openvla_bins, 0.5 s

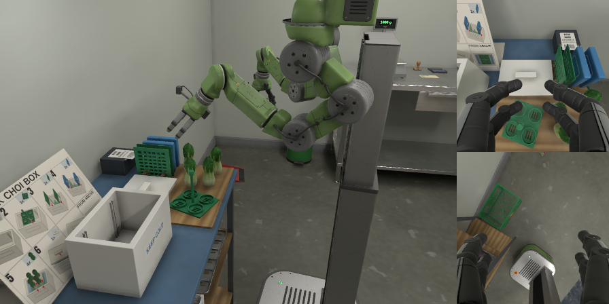R 157 -236 1799, -6 83 55, 93 -16 33, 126, tips 18 -74 147, 18 74 147, -18 74 147, -18 -74 147. L -180 -78 1246, -63 63 46, 21 -42 88, 31, tips 18 24 147, 18 -23 147, -18 -23 147, -18 23 147. Base. Camera 759, -1 -90 -44

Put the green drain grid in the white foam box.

128 128 128 128 128 128 255 128 128 128 128 128 128 128 128 128 128 128 128 146 174 129 128 128 128 64 128 128 128 128 128 128 128 128 128 128 128 128 128 128 128
